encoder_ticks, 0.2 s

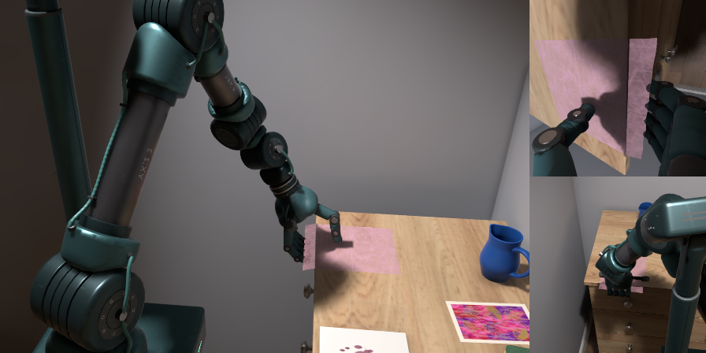R joints -63 28 127 27 10 -125, 374 370 857, 50 0 -87, -87 0 -50, 56, tips 0 -40 144, 35 35 146, 12 35 147, -12 35 147, -35 35 147. Camera 343 -604 1532, -8 88 -47, 100 10 1
1328,2366,3489,2356,2159,624,56,0,-40,144,35,35,146,12,35,147,-12,35,147,-35,35,147

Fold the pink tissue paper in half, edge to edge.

1324,2360,3491,2357,2164,626,47,0,-35,144,35,30,146,12,30,147,-12,30,147,-35,30,147
